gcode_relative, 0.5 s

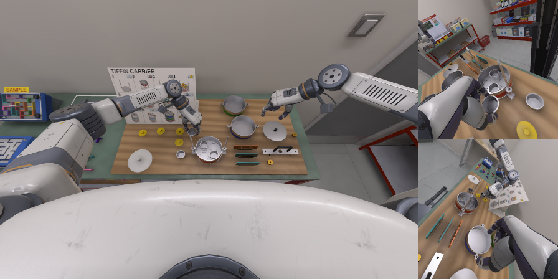R 474 -268 234, 0 0 -100, 20 98 0, 38, tips 15 10 124, 15 84 126, 6 43 74, -10 40 66, -21 39 60. L 468 85 107, -21 9 -97, 38 92 0, 22, tips 15 -20 124, 15 -71 125, 6 -45 63, -10 -41 57, -22 -41 51. Base. Head 0 63. Camera 114 0 718, 45 0 -89, 0 -100 0

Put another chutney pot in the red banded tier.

T1 G91 G1 X0.0 Y0.0 Z0.0 A0.0 B0.0 C0.0 S38.2
T2 G91 G1 X-79.9 Y-48.1 Z1.7 A0.5 B1.9 C-17.7 S7.4
T2 M100 (ring) 0.1 -1.7 -0.7
